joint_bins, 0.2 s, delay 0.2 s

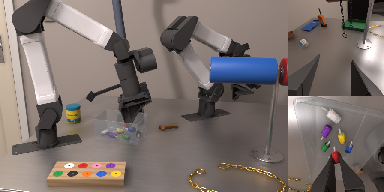R joints 77 -8 128 44 93 8, 118 -60 47, 11 25 -96, -93 37 -1, 14. L joints -90 -42 156 62 24 71, 233 383 149, 91 3 -41, -14 -92 -38, 75. Camera 891 -370 379, -87 41 -28, 43 90 0

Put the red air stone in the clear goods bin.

127 128 129 127 127 127 13 128 128 128 128 128 128 255
